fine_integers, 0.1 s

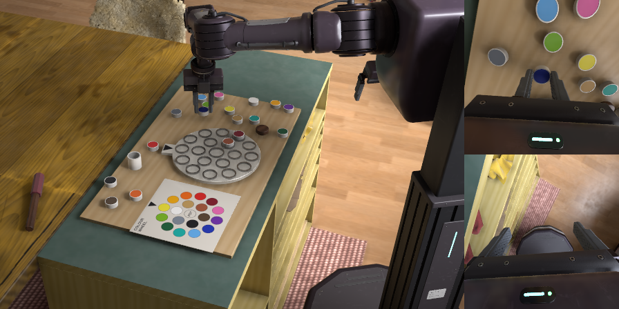R 376 -24 86, 27 1 -96, 1 -100 -1, 110. L 446 477 48, 0 0 -100, -11 -99 0, 30. Base. Camera -1139 719 1100, 78 -16 -61, -19 -98 2
37585,-2443,8648,-31013,-77,-4300,11000,44622,47684,4788,-31333,1654,-25,3007,0,0,0

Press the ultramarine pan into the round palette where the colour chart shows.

37543,-2452,8662,-31014,-78,-4307,11000,41041,46939,5913,-31343,1650,-4,2007,-11,5,-1
